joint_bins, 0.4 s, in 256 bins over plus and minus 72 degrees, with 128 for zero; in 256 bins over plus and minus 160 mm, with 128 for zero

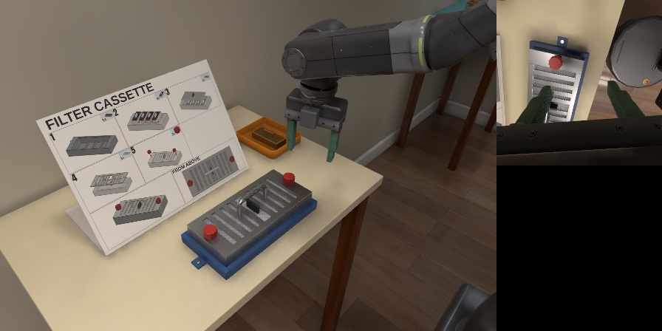R joints -4 23 85 0 71 80, 518 -31 1024, 1 0 -100, -97 -26 -1, 76. Torso joints 414. Base. Camera 155 560 1496, 54 -59 -60, -74 -67 0

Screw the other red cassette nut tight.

128 123 130 128 132 112 186 128 128 128 128
